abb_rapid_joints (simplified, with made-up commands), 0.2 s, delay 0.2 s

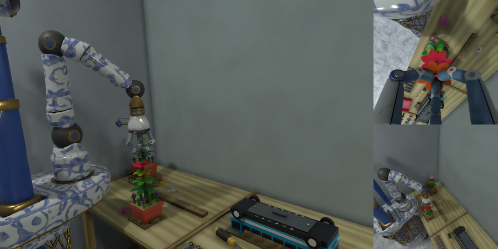R joints 6 -7 -42 136 -6 50 -29, 239 -209 305, 0 1 -100, 97 -24 0, 10, tips 0 -13 132, 11 7 132, -11 6 132. Torso joints 578. Base. Camera -552 -942 599, 83 53 -18, 53 -85 -6
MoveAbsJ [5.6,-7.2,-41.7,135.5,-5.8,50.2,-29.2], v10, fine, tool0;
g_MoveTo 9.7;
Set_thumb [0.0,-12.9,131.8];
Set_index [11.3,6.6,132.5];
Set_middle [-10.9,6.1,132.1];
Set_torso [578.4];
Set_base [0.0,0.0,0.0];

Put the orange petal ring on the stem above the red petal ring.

MoveAbsJ [5.8,-8.7,-43.4,138.4,-4.0,45.4,-33.8], v60, fine, tool0;
g_MoveTo 0.0;
Set_thumb [0.0,-11.0,131.0];
Set_index [6.8,3.9,129.8];
Set_middle [-6.6,4.3,129.5];
Set_base [0.1,0.1,0.0];
